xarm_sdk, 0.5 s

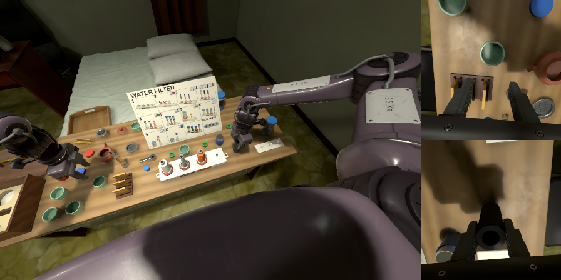R 439 -271 861, 1 0 -100, -100 0 -1, 33. L 477 382 931, 0 0 -100, 100 0 0, 47. Base. Camera 123 -21 1483, 51 -17 -84, -31 -95 0
right.set_servo_cartesian([439.5, -271.4, 861.2, -179.6, 0.1, -89.7])
right.set_gripper_position(259)
left.set_servo_cartesian([476.6, 382.0, 931.3, -179.9, 0.0, 90.1])
left.set_gripper_position(366)
base.move(0.0, 0.0, 0.0)

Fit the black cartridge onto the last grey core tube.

right.set_servo_cartesian([437.6, -224.3, 935.7, -179.7, 0.1, -89.8])
right.set_gripper_position(207)
left.set_servo_cartesian([476.0, 381.8, 931.7, -179.9, 0.0, 90.1])
base.move(-0.1, 0.0, 0.0)
